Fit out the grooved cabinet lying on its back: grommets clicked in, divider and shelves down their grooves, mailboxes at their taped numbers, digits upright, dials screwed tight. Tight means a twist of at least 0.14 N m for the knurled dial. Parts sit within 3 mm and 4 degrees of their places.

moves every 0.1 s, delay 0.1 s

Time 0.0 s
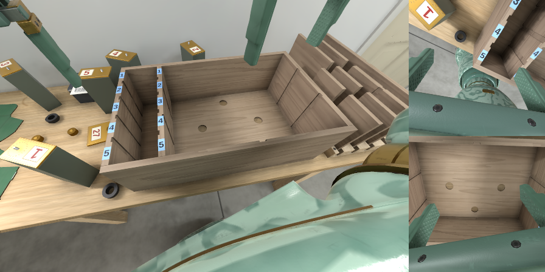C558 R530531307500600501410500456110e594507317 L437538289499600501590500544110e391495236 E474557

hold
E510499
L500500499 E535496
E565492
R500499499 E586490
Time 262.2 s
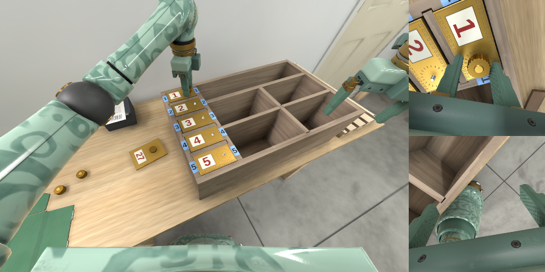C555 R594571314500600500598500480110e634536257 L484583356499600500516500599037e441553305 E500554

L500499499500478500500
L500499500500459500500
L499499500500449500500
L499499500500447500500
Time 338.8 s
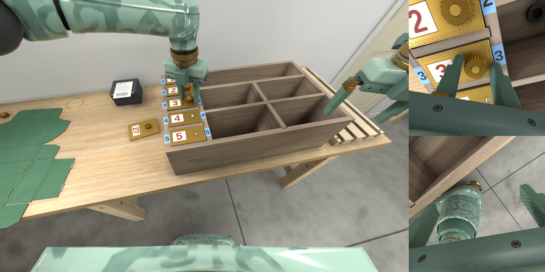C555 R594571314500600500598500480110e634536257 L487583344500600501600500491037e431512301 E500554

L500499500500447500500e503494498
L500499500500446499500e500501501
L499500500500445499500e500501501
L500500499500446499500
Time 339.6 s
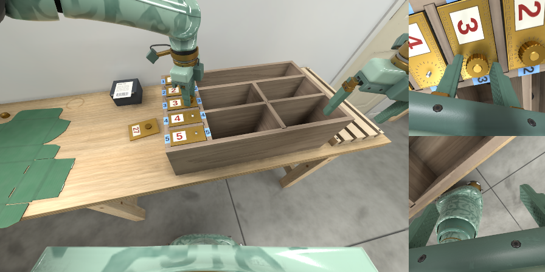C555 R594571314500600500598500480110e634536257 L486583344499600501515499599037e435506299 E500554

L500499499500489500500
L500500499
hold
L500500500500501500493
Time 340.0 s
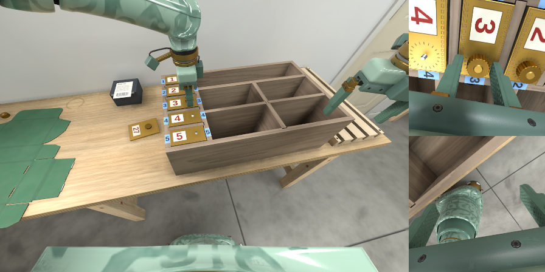C555 R594571314500600500598500480110e634536257 L487583344500600501486499599037e436504298 E500554

hold
hold
L499499499500500500493
hold
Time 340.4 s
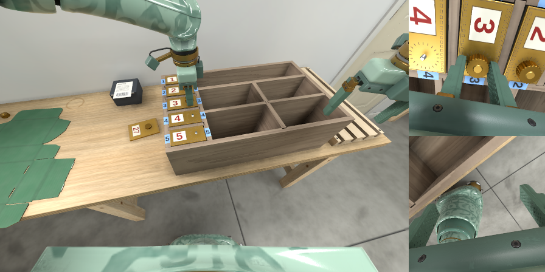C555 R594571314500600500598500480110e634536257 L487583344500600501487499599030e436504299 E500554

L499499499500500500493
hold
hold
L500499499500504500504
L500499499500522500500
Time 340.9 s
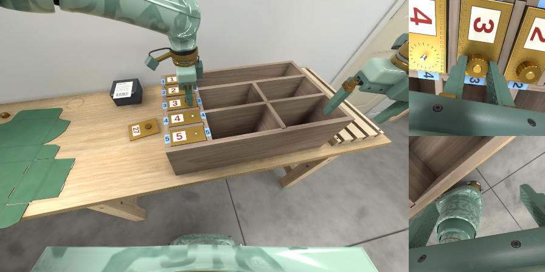C555 R594571314500600500598500480110e634536257 L486583344500600501487499599027e436504298 E500554

L500499499500542501500
L500499500501553500500e491513505
L500499500500554500500
L500499499500554500500
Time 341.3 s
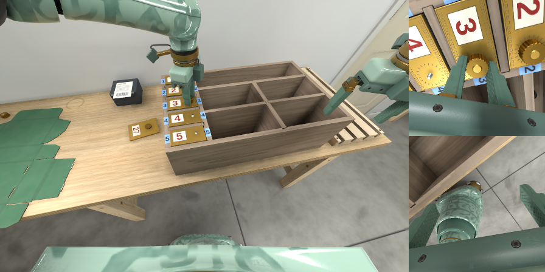C555 R594570314500600500598500480110e634536257 L487583344500600501538499592027e433508300 E500554

L499499500501554500500
L499499499501554500500
L500499499500554501500
L500499499500554501500
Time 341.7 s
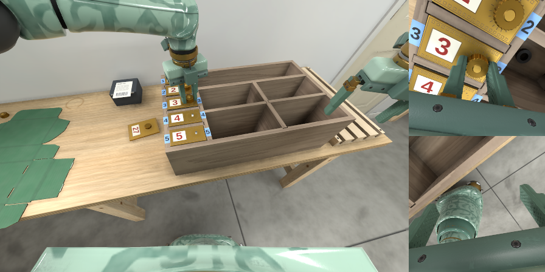C555 R594570314500600500598500480110e634536257 L486583344500600501593500536027e429515302 E500554

L500499499500555500500
L500499499500555500500
L500499499500554500500
L501499499500554500500
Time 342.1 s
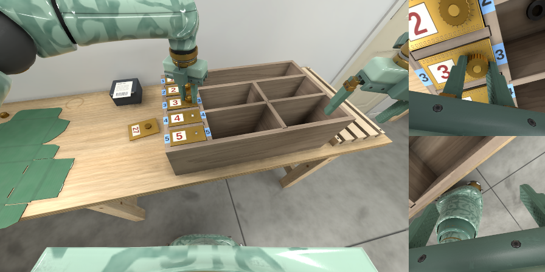C555 R594570314500600500598500480110e634536257 L486583344500600501586501448027e427524304 E500554

L501499499501554500500
L501499499501554500500
L501499499500554500500
L501499499500554500500
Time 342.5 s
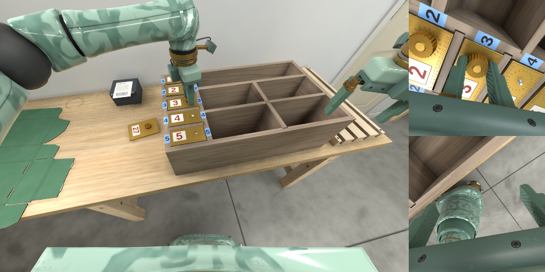C555 R594570314500600500598500480110e634536257 L486583344500600501531501405027e426530305 E500554

L501499499501554500500
L501499499501554500500
L501499499500554500500
L501499498500555500500
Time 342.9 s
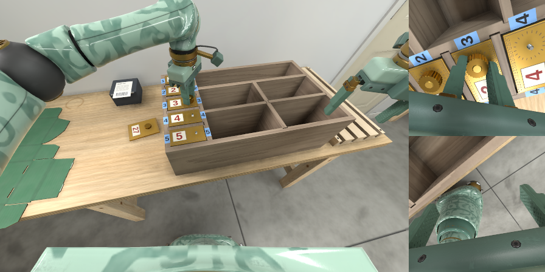C555 R594570314500600500598500480110e634536257 L486583344500600501445501417027e427538305 E500554

L500500498500555500500
L500500498500554500500
L500500498500553500500
L500500497500555500500
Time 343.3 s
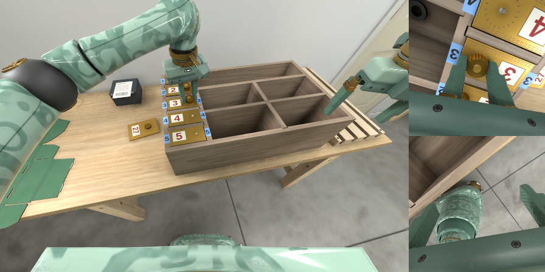C555 R594570314500600500598500480110e634536257 L486583344500600501402500482027e428545305 E500554

L500500497500555500500
L500500497500555500500
L500501498500555500500e505510499
L500500498500556500500e502503499
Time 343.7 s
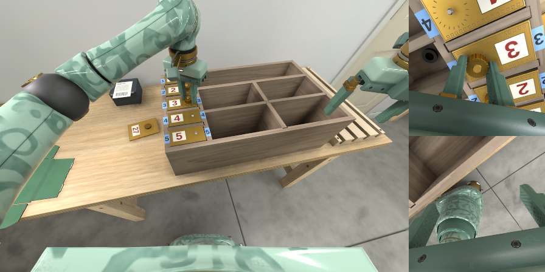C555 R594570314500600500598500480110e634536257 L486583344500600501419499559028e430550304 E500554

L500500498500555500504e500498500
L500500498500554500500
L500500498500552500500
L501500498500533500500
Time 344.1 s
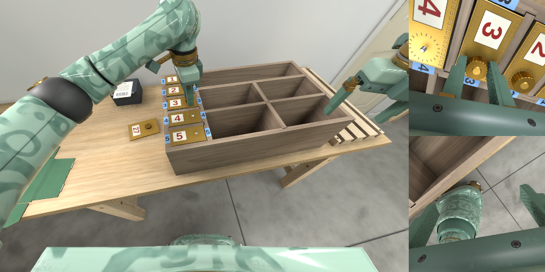C555 R594571314500600500598500480110e634536257 L486583344500600501486499599028e431553304 E500554

L502500498500512500504
hold
hold
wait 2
L501500498499508500500
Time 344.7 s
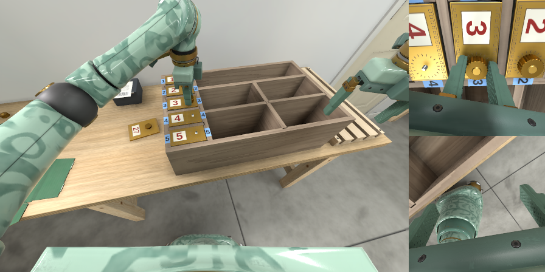C555 R594570314500600500598500480110e634536257 L486583344500600501505499600027e432553304 E500554

L501500498499514500500
L501500498500511500500
hold
hold
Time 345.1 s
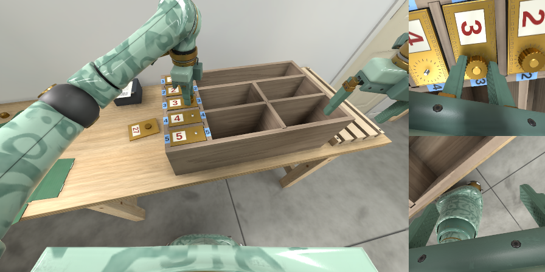C555 R594571314500600500598500480110e634536257 L486583344500600501518499598028e432554304 E500554

L501500498500500500518
hold
hold
hold
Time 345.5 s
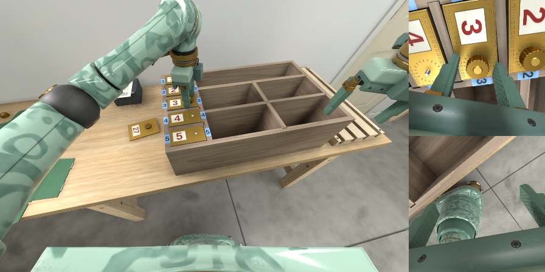C555 R594570314500600500598500480110e634536257 L487583344500600501519499598046e432554304 E500554

L499497499
L499485499
L499471498
L494465495500495500500
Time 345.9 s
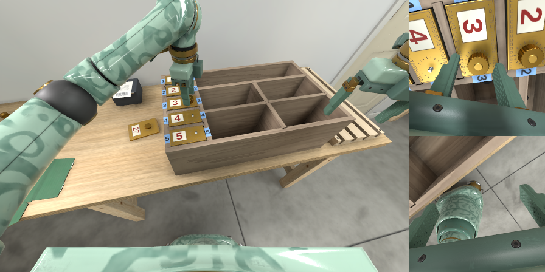C555 R594570314500600500598500480110e634536257 L486579344500600501519499598046e432552304 E500554

L489468492499487500500
L489479492499475500500
L491492493500465500500
L492501494500460500500
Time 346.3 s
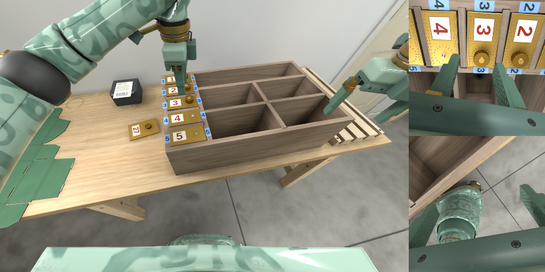C555 R594570314500600500598500480110e634536257 L483568341499600501492499600046e426539305 E500554

L492503494499459500500
L491505493499459500500
L491507492500459500500
L490509492500459500500
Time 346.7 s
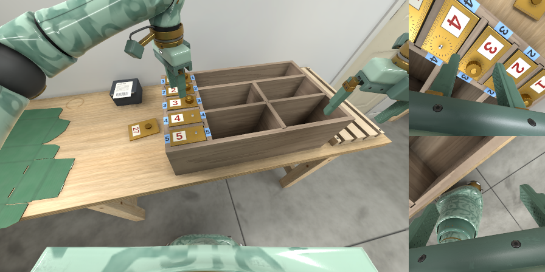C555 R594570314500600500598500480110e634536257 L479571338500600500430499572046e418533303 E500554

L489511492499460500500
L489512491499459500500e483500494
L489512491500462500500e484500494
L493507494500476500500
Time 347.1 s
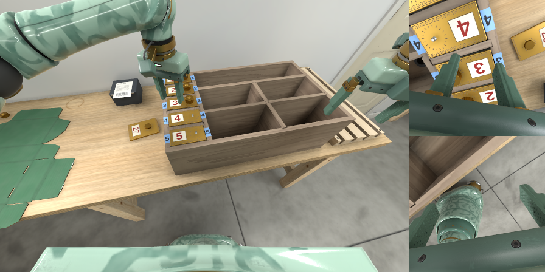C555 R594570314500600500598500480110e634536257 L474575335500600500404500526046e413532301 E500554

L498502498
hold
hold
hold
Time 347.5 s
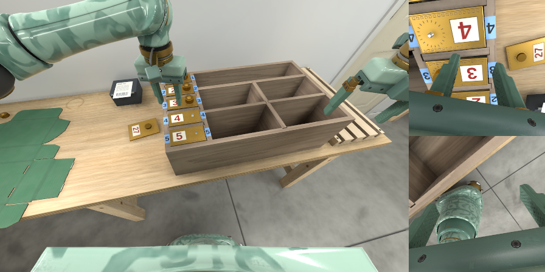C555 R594570314500600500598500480110e634536257 L473577334500600500401500513046e410531300 E500554

B500504499
B499512496
B499521493
B498530491
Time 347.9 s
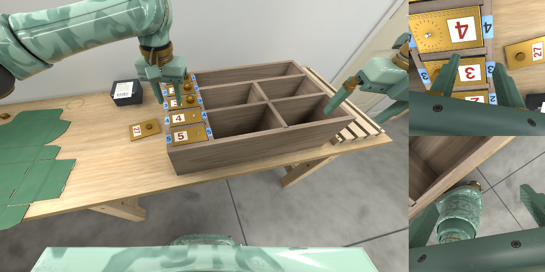C555 R594571314500600500598500480110e633536257 L473577334500600500401500513046e410531300 E500554

B498537490
B498543488
B498549485
B497556483
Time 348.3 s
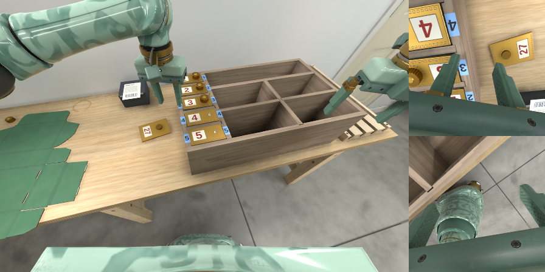C555 R594571314500600500598500480110e634536257 L473577334500600500401500513046e410531300 E500554

B497560482
B497562482
B497565481
B498566480
